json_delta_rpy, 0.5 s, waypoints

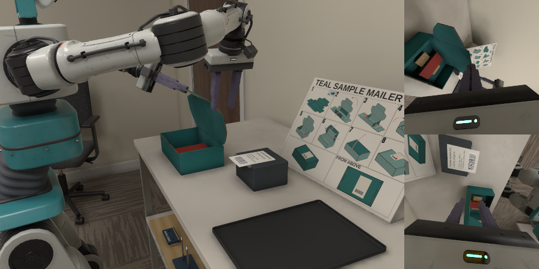R 519 -204 225, 3 31 -95, -99 16 3, 44. L 520 41 236, 56 -74 -37, 47 -8 88, 2. Base. Camera -4 -996 462, 47 82 -33, 86 -51 -5

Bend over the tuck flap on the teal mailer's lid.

{"right": {"position": {"x": 0.0, "y": 0.2, "z": 0.1}}, "left": {"position": {"x": -5.0, "y": -0.2, "z": -16.6}, "rotation": {"roll": -4.3, "pitch": -21.6, "yaw": 0.6}, "grip": 0.00}}
